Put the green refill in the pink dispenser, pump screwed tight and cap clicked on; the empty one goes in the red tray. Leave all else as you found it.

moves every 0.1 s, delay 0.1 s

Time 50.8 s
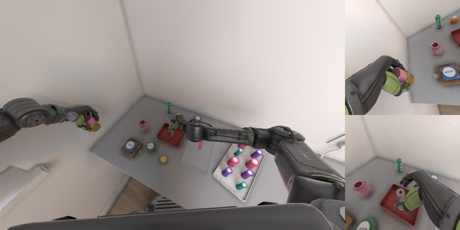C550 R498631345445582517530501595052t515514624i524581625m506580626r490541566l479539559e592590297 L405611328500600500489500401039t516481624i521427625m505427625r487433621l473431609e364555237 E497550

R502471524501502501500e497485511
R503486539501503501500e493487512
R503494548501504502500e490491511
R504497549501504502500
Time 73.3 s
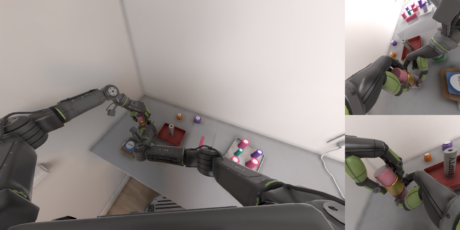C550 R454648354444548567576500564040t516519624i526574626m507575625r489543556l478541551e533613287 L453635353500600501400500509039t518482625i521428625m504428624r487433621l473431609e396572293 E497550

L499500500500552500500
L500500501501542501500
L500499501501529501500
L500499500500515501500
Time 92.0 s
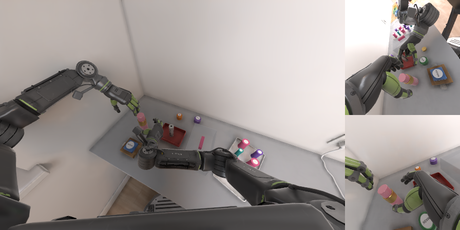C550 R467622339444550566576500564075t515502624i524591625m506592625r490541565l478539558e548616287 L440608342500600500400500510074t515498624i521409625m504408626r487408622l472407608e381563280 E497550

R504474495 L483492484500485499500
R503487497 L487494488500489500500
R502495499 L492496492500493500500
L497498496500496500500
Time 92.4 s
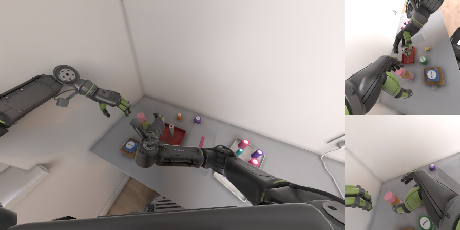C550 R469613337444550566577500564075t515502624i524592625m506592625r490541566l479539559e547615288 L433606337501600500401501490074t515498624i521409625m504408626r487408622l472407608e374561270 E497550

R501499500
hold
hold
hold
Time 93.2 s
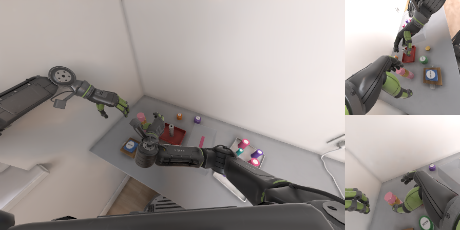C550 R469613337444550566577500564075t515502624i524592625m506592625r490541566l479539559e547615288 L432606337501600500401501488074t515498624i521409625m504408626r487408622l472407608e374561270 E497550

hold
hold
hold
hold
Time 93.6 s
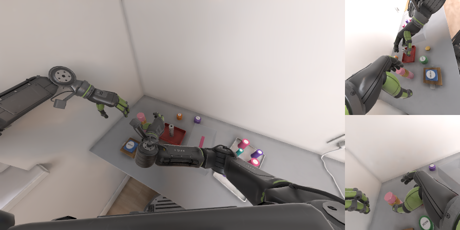C550 R469613337444550566577500564075t515502624i524592625m506592625r490541566l479539559e547615288 L432606337501600500401501488074t515498624i521409625m504408626r487408622l472407608e374561270 E497550

done
